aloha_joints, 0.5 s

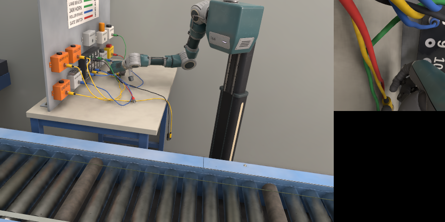R joints -17 25 25 98 -23 -62 6, 314 -604 861, -37 -66 -65, 88 -48 -1, 13, tips 17 27 108, 17 66 108, 7 43 73, -10 40 65, -21 39 59. Torso joints 804. Base. Camera 1139 988 1486, -56 -71 -43, -81 58 9
[-0.296, 0.442, 0.435, 1.712, -0.405, -1.087, 0.100, 0.13, 0.017, 0.027, 0.108, 0.017, 0.066, 0.108, 0.007, 0.043, 0.073, -0.010, 0.040, 0.065, -0.021, 0.039, 0.059, 0.804, 0.000, 0.000, 0.000]

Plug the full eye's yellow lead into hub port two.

[-0.308, 0.462, 0.462, 1.787, -0.359, -1.150, 0.053, 0.14, 0.017, 0.027, 0.106, 0.018, 0.067, 0.108, 0.007, 0.043, 0.074, -0.010, 0.040, 0.065, -0.021, 0.039, 0.059, 0.804, 0.000, 0.000, -0.001]
